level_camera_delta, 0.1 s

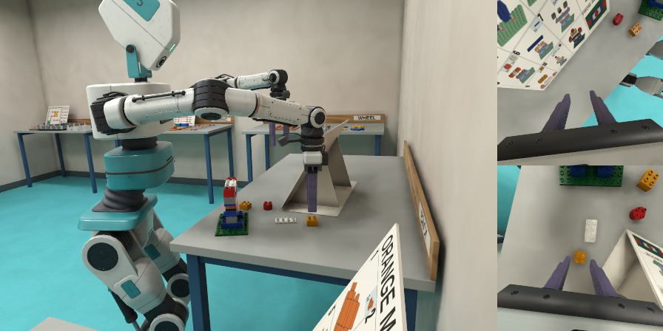R 172 347 958, -1 100 0, 13 0 99, 48. L 118 223 1385, 0 100 0, -91 0 -41, 48. Base. Camera 411, -1 22 97, 100 5 0

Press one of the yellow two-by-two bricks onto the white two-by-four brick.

R501517500500499499500 L500500500 B500500500
